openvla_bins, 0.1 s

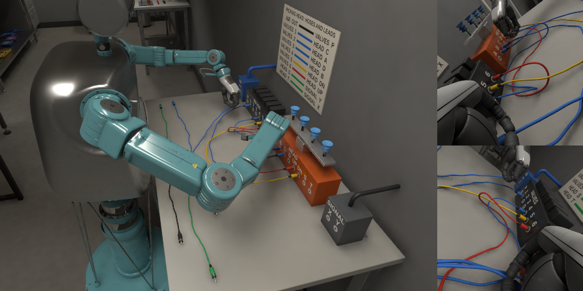R 158 23 1071, -1 76 65, 12 -65 75, 0, tips 17 38 106, 19 53 108, 7 45 63. L 54 -167 1325, 2 84 54, -68 -38 63, 0, tips 17 -38 106, 19 -53 108, 7 -45 63. Base. Camera 716, 0 -80 -60

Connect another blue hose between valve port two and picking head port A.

128 123 137 129 120 122 0 128 128 128 128 128 128 128 128 128 134 130 128 128 139 136 0 128 128 128 128 128 128 128 128 128 128 128 128
